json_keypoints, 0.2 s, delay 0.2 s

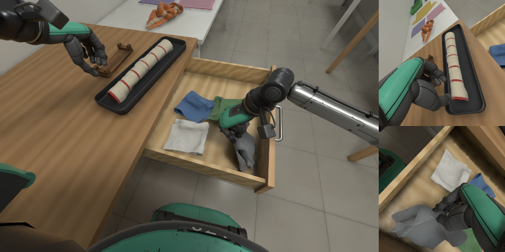R 401 -68 814, -2 -30 -95, 7 95 -30, 0, tips 13 40 124, 27 48 125, 4 53 127, -13 47 122, -27 49 110. L 436 332 1010, 8 -1 -100, -100 0 -8, 26, tips 15 -26 124, 21 -68 125, 4 -67 125, -13 -68 122, -28 -70 109. Base. Head 11 49. Camera 139 16 1258, 53 13 -84, 20 -98 -3
{"right": {"points": [403.1, -31.9, 928.5, 399.9, -77.7, 817.1, 401.2, -58.7, 811.1], "thumb": [13.5, 40.4, 123.5], "index": [27.0, 48.4, 125.1], "middle": [4.2, 53.4, 126.8], "ring": [-12.7, 47.4, 122.0], "little": [-27.2, 49.5, 109.6]}, "left": {"points": [426.8, 332.4, 1129.8, 413.1, 331.8, 1008.4, 459.3, 331.7, 1012.0], "thumb": [15.3, -26.2, 124.4], "index": [21.1, -67.7, 125.3], "middle": [4.3, -67.3, 125.0], "ring": [-12.8, -67.8, 121.5], "little": [-27.7, -69.8, 109.0]}, "base": [0.0, 0.0, 0.000], "head": [0.200, 0.850]}

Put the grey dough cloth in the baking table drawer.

{"right": {"points": [405.0, -12.6, 919.9, 402.3, -55.6, 807.5, 403.9, -36.4, 801.9], "thumb": [17.6, 64.2, 113.3], "index": [19.4, 36.4, 119.5], "middle": [4.9, 41.9, 120.9], "ring": [-12.6, 47.3, 122.0], "little": [-27.2, 49.4, 109.6]}, "left": {"points": [426.8, 332.4, 1129.8, 413.2, 331.9, 1008.4, 459.2, 331.7, 1012.0], "thumb": [15.4, -25.6, 124.7], "index": [20.9, -68.4, 125.3], "middle": [4.3, -67.3, 125.1], "ring": [-12.7, -67.6, 122.1], "little": [-27.5, -69.6, 108.9]}}
